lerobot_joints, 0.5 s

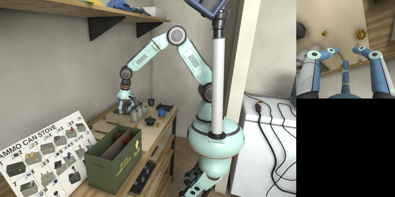R joints -19 23 104 -9 41 -12, 489 149 187, 14 -3 -99, 79 60 10, 42, tips 0 -29 146, 25 14 147, -25 15 147. Torso joints 303. Base. Camera -66 1107 659, 35 -87 -34, -93 -37 0
{"j1.pos": -18.8, "j2.pos": 23.2, "j3.pos": 103.7, "j4.pos": -9.1, "j5.pos": 40.6, "j6.pos": -11.7, "grip.pos": 30, "thumb_x.pos": 0.0, "thumb_y.pos": -29.2, "thumb_z.pos": 146.2, "index_x.pos": 25.2, "index_y.pos": 14.3, "index_z.pos": 146.7, "middle_x.pos": -25.1, "middle_y.pos": 14.6, "middle_z.pos": 146.8, "t1.pos": 302.9, "forward.pos": 0.0, "left.pos": 0.0, "turn_left.pos": 0.0}

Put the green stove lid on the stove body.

{"j1.pos": -4.7, "j2.pos": 26.4, "j3.pos": 100.9, "j4.pos": -4.6, "j5.pos": 36.9, "j6.pos": -42.6, "grip.pos": 29, "thumb_x.pos": 0.0, "thumb_y.pos": -29.3, "thumb_z.pos": 146.2, "index_x.pos": 25.3, "index_y.pos": 14.3, "index_z.pos": 146.6, "middle_x.pos": -24.7, "middle_y.pos": 14.2, "middle_z.pos": 146.7, "t1.pos": 302.9, "forward.pos": -0.2, "left.pos": 0.0, "turn_left.pos": 0.0}
